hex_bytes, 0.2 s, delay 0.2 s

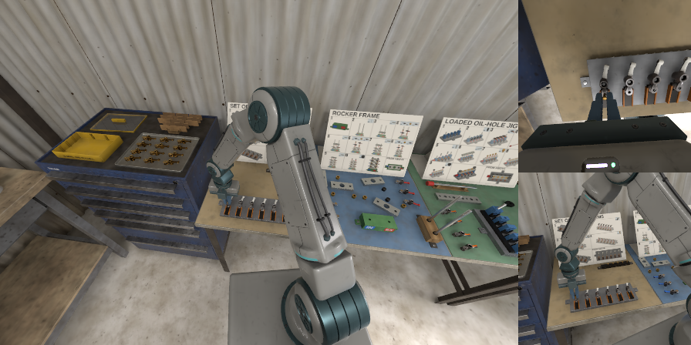R -135 700 465, 0 100 0, 99 0 -14, 7. Base. Head -4 48. Camera 756, 0 74 67, 100 0 0

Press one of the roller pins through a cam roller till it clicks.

7F27FF80F800800800F15800800800800800
